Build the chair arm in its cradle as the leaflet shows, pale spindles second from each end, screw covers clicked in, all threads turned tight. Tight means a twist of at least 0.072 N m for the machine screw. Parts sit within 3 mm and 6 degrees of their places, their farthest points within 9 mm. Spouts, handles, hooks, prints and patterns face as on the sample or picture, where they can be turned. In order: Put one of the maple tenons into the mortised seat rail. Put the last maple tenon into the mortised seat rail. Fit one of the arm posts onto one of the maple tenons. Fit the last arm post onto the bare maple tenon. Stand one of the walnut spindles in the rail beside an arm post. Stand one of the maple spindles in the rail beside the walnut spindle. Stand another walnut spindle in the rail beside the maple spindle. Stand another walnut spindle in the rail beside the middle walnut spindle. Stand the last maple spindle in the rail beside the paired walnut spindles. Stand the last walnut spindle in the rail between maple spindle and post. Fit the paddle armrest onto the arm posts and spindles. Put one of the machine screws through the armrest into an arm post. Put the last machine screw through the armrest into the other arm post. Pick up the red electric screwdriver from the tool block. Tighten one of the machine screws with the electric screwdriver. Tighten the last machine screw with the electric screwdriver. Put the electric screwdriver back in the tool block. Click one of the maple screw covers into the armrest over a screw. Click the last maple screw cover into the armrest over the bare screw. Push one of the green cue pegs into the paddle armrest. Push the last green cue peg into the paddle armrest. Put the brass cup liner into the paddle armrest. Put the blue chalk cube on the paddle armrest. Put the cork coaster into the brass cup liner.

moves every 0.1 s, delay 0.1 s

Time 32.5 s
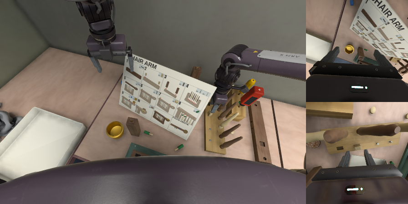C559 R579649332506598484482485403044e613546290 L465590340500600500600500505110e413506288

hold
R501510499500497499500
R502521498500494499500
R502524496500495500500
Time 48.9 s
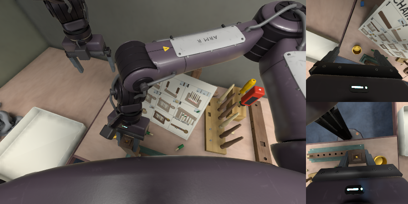C559 R479610275487590459405501532044e561537314 L448589339500600500600500505110e403507281

R492496506
hold
R502499499
hold
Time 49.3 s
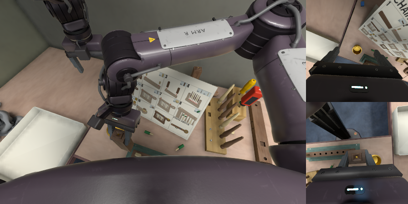C559 R474608278487590459405501532044e557535314 L448589339500600500600500505110e403507281

hold
hold
R511501492
R521504485e518502500
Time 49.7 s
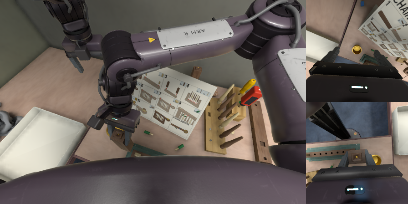C559 R474608278487590459405501532044e557535314 L448589339500600500600500505110e403507281

R526508482500500501500
R525511482
R516512488
R505512496
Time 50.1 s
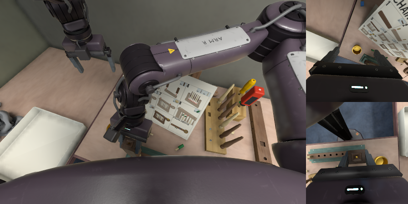C559 R483612272486590459405500532044e565538314 L448589339500600500600500505110e403507281

R500512499
R500511500
hold
hold
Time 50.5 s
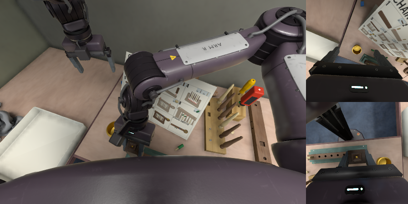C559 R484615271487590458405501532044e565540315 L448589340500600500600500505110e403507282

hold
hold
R500515499
R500517499
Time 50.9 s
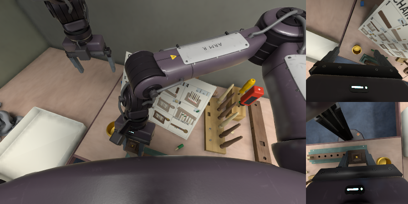C559 R484615271486590458405500532044e566540315 L448590340500600500600500505110e403507282

R501517499
R502514500
R501509500
R501505500
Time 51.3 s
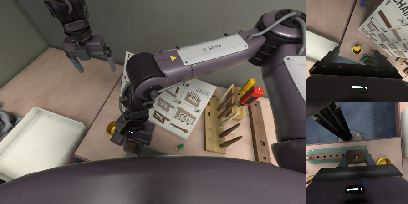C559 R484615272485589458405499531044e566541315 L448589340500600500600500505110e403507283

R501504500
R501504499502500499500
hold
hold
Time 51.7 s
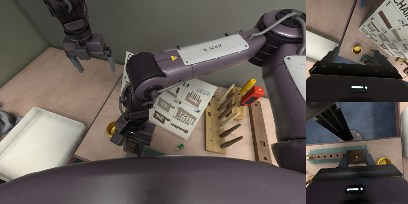C559 R484615271486589458405500531044e566541315 L448589340500600500600500505110e403507282

R501508500
R501513500
R501517500
R501522500
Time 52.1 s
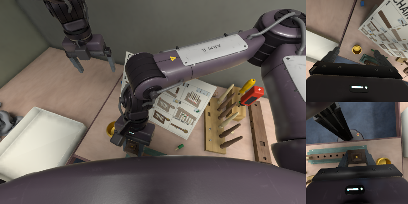C559 R484616271486590458405500531044e565541315 L448589340500600500600500505110e403507282

R501525500
R501524500
R501511499
hold
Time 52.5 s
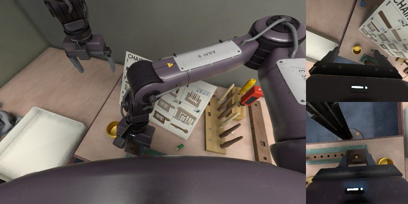C559 R484621271486590458405500531044e565544315 L448589340500600500600500505110e403507282

hold
hold
R502501499
R502499500
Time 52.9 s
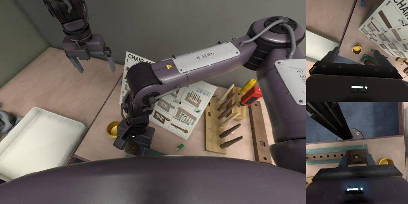C559 R484622271486590459405500531044e565544315 L448589340500600500600500505110e403507282

hold
hold
hold
R501500498500500499514
hold
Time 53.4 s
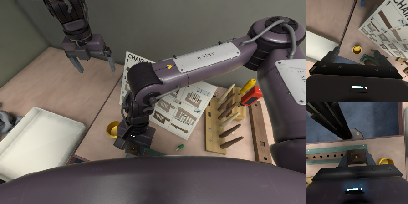C559 R484622271486590459405499532044e565544315 L448589339500600500600500505110e403507281

hold
R502500499500500500500
hold
R501499499
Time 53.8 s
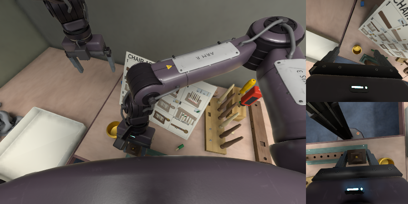C559 R484622271486590459405500532058e565544315 L448589339500600500600500505110e403507281

hold
hold
R501493499
R501480499
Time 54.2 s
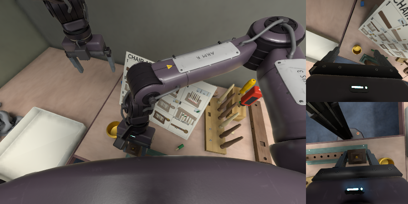C559 R484622271486590459405500532058e565544315 L448589340500600500600500505110e403507281

R501468499e504480498
R501460498
R501463498503500499500
R501475500508500497500e490474495
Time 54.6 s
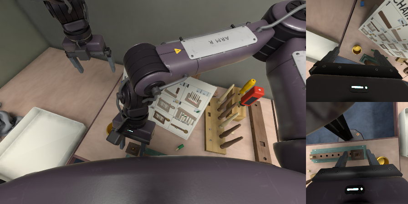C559 R484607271486590460405500532058e566537314 L448590339500600500600500505110e403507281

R500486501512500495500e484467494
R500495501515500495500e478466491
R500499501516500494500e474465488
R501500501517500494500e472463484
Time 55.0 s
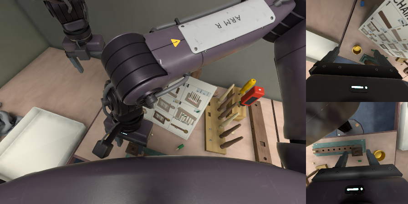C559 R484602272493597478405500532058e560523311 L448589340500600500600500505110e403507281

R501500502515500495500
R501500501509500497500
hold
hold
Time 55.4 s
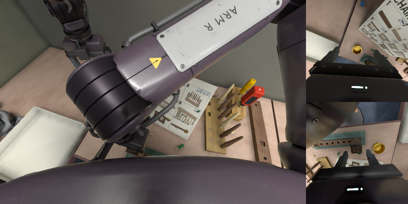C559 R484602273499600496405501532058e550512306 L448589340500600500600500505110e403507282

R502500499
hold
hold
hold
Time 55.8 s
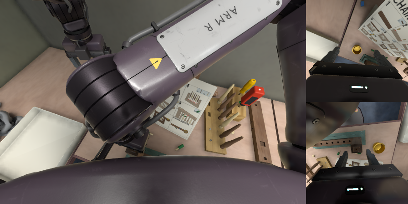C559 R484602273499600496405500532058e549512305 L448589340500600500600500505110e403507281

hold
hold
hold
R501500498500500500460
R501500498500500500460
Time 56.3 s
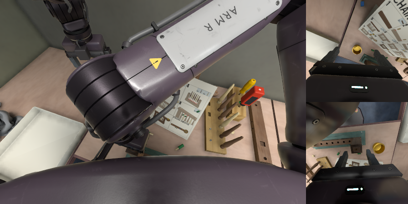C559 R484602273499600496405500532058e549512306 L448589340500600500600500505110e403507282

R501499498500500500460
hold
hold
R501500499500500500460
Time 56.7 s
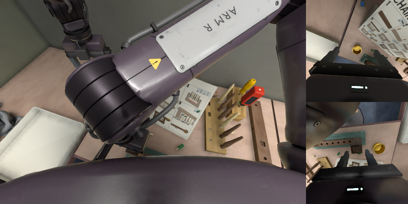C559 R484602272499600496405501532044e549512306 L448589340500600500600500505110e403507282

R501500499500500500471
hold
hold
hold
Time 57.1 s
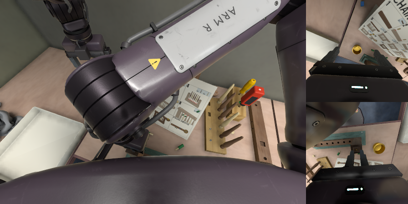C559 R484602272499600496405501532011e549512306 L448589340500600500600500505110e403507282

hold
hold
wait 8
R501505499
R501511499
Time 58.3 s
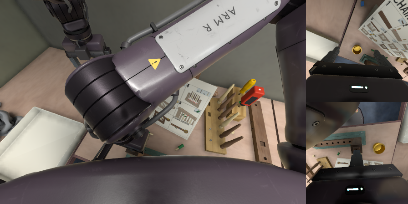C559 R484602272499600496405501532000e549512306 L448589340500600500600500505110e403507282

R501514499
R501514499
R502514499
R502513499
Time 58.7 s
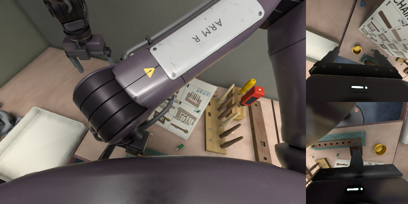C559 R484608272499600495405501532000e547515307 L448589340500600500600500505110e403507282

R502513498
R502518497
R502519497499499500500
R502518497
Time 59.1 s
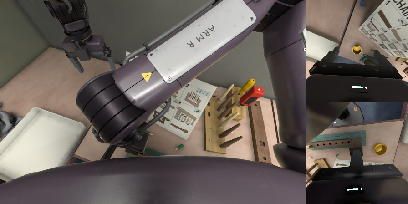C559 R483610273499600497405500532000e545516308 L448589340500600500600500505110e402507282

R499500500500500500510
R499500499500500500505
hold
hold
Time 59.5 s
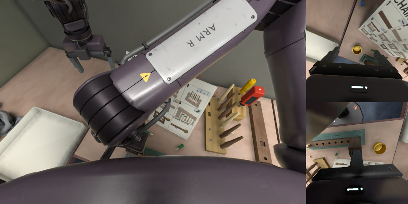C559 R484609274499600498405500532000e546515307 L448589340500600500600500505110e403507282

R503500498
hold
Re502506504
Re501517508
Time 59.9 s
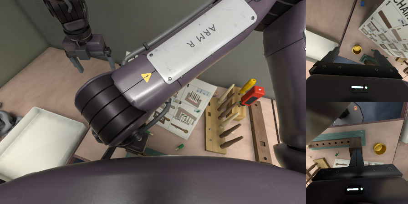C559 R484610273499600498405500532000e546515307 L448589340500600500600500505110e403507282

Re502525511
Re501527510
Re500528509
R502499498
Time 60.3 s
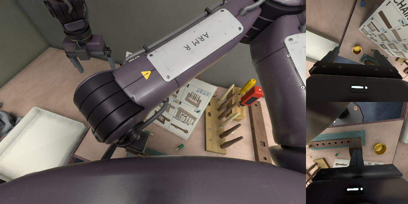C559 R484610273499600498405500532000e546525311 L448590340500600500600500505110e403507282

R504497497502499499500
hold
R502498498
hold
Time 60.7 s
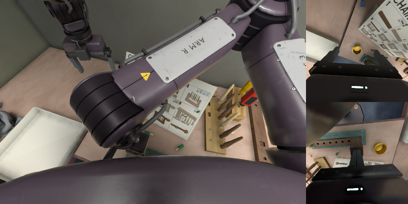C559 R484609273500600499405500531000e545528311 L448590340500600500600500505110e403507282

hold
hold
R501499499
hold
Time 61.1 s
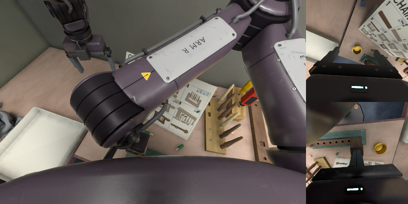C559 R485609273500600499405500531000e545528311 L448590340500600500600500505110e403507282

R501499499
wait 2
R502499499500500500540
R502499499500500500540
R501500499500500500540
R501500499500500500540
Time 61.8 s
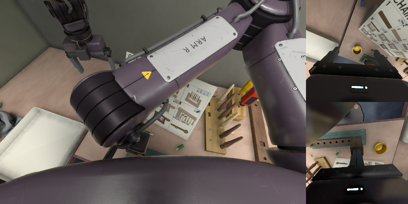C559 R485609273500600499405500531001e545527311 L448590340500600500600500505110e403507282

R501500498500500500540
R501499498500500500540
hold
R501500499
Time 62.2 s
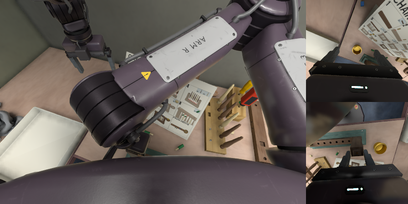C559 R485609273500600499405500531048e545528311 L448590340500600500600500505110e403507282

hold
hold
R502497500e504495499
R503487502501503501500e509484496
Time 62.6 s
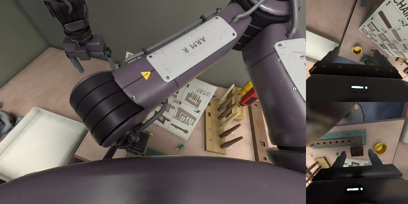C559 R485609273500600499405500531070e545528311 L448590340500600500600500505110e403507282

R505479506501507502500e517475494
R511480513499512502500e529473493
R516484519499516503500e539474491
R518486522499518503500e541477489
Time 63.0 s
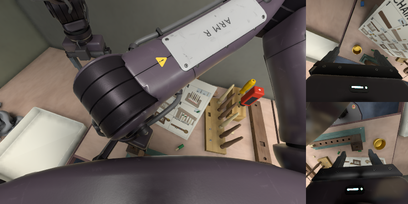C559 R487602277498600499409499541070e553518309 L448590340500600500600500505110e403507282

R518486522498518503500e539481487
R517488522499518503500e537490490
R517490522499518503500e534493489
R517491522499517503500e532493488
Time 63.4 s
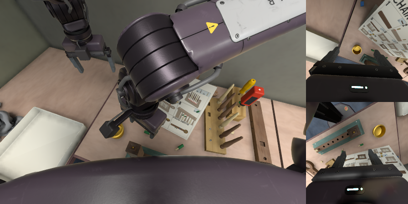C559 R494596287493600499424495565070e569510304 L448589340500600500600500505110e403507282

R517492523500517503500e530499490
R518493523500518503500e527505493
R518494524500518503500e525507494
R518496524500518503500e523508494
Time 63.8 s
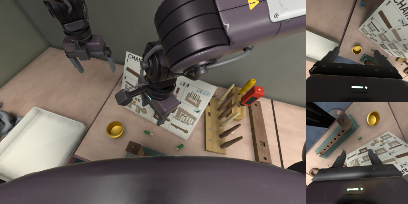C559 R501593298488599500444493583070e583509299 L448590340500600500600500505110e403507282

R518498524500518502500e521509494
R517499524500518502500e519508494
R517499525500518503500
R518499525500518503500
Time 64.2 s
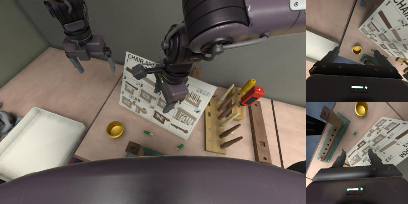C559 R509592309484599504470492595070e593512296 L448590340500600500600500505110e403507281

R518500525500518502500
R517500525501518502500
R517500525501518503500
R518500525501518503500
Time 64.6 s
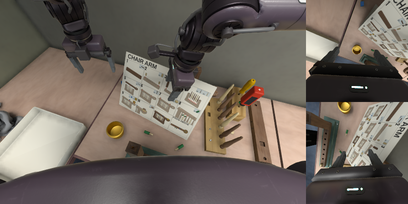C559 R516592321482598508498491600070e600516294 L448590340500600500600500505110e402507281

R518500526501518502500
R518500526501518502500e505503497
R517500526501518503500e505503497
R517499526501518503500e504504498
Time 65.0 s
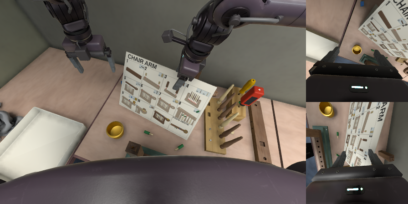C559 R524592333481597514526491596070e604519291 L448590340500600500600500505110e402507281

R518500525501518502500
R518500526502518502500
R518500526502518502500
R518500526501518502500
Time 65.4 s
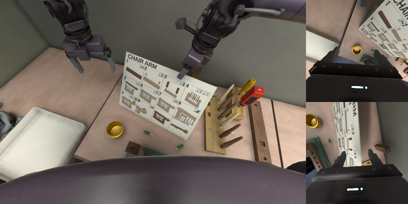C559 R532592345482596521552491585070e607521290 L448590339500600500600500505110e402507281

R518501526501518502500
R518503525502518502500
R517506524502518502500
R517509523502518502500
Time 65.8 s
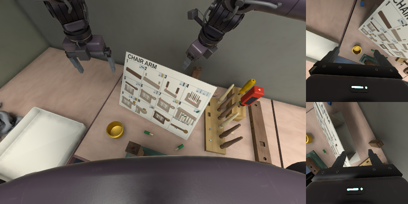C559 R540593357486595527574492567070e607524291 L448590339500600500600500505110e402507281

R518512522502518503500e498505504
R518515520503518503500
R517518518503518502500
R517523517502518502500
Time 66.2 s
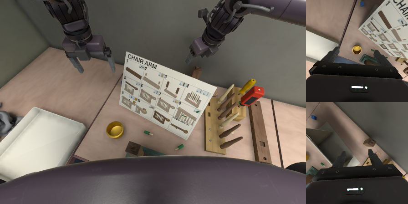C559 R548599367490594533590494544070e607526292 L448590339500600500600500505110e402507281

R517526517502517502500
R516529516503517502500
R516532514503518502500
R516535512503518503500
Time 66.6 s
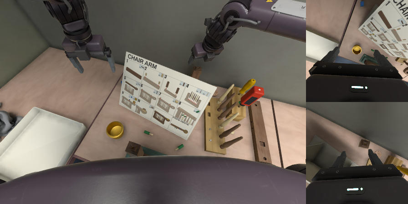C559 R555611376497592538598496518070e606532295 L448589339500600500600500505110e402507281

R515536510503517503500
R513530507503514502500
R509522504502509501500
R504511501501504500500
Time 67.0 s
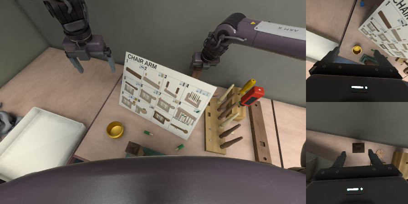C559 R562626381504591541600499492070e605540297 L448589339500600500600500505110e402507281

R501502499
hold
R499498498500500500500
R500499499
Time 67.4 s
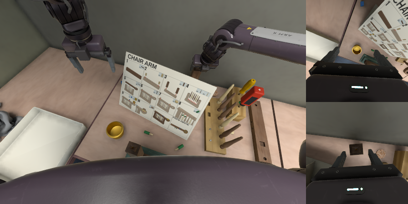C559 R563629381505591542599500489070e605542298 L448589339500600500600500505110e402507281

R500501501
R500510505
R500519509
R500521510
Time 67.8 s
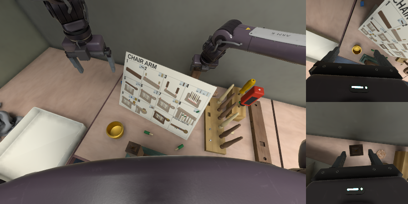C559 R563631383505591542599500489070e604543299 L448589339500600500600500505110e402507281

R500517507
R500508503
hold
R500498498
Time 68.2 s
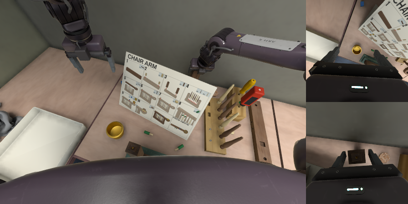C559 R564639386505591541599500489070e601547301 L448590339500600500600500505110e402507281

hold
hold
hold
R499500499
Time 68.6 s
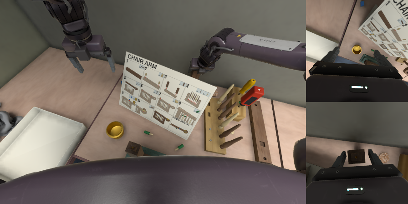C559 R564638386505591542599500489070e601547301 L448589339500600500600500505110e402507281

Re495498504
R499499499
hold
hold
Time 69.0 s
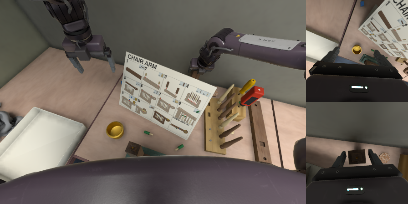C559 R563639386505591542599500489070e601546301 L448590339500600500600500505110e402507281

R500499499500500500460
R500499499500500500460
R500499499500500500460
R500499498501500500460
R500499498501500500460
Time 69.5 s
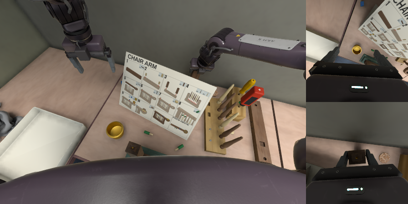C559 R563639386505591542599500489046e600546301 L448590339500600500600500505110e402507281

R500499499500500500460
R500499499500500500490
R499491498500499500490
R499478498500498500490
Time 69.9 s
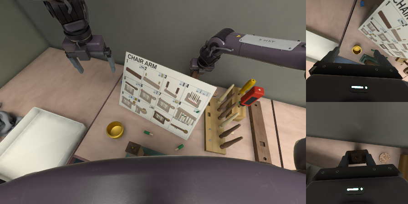C559 R563638386505591542599500489044e601546301 L448590339500600500600500505110e402507281

R497469496501494500500
R494469492501487500500
R492472490500483499500
R492474490500482499500e507487492
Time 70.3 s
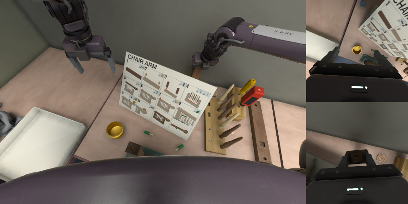C559 R562627384499590543600500503044e605542298 L448590339500600500600500505110e402507281

R492475490501481499500e507488492
R492476490501482499500e507491492
R491476490501482500500e506491492
R491475489501482500500
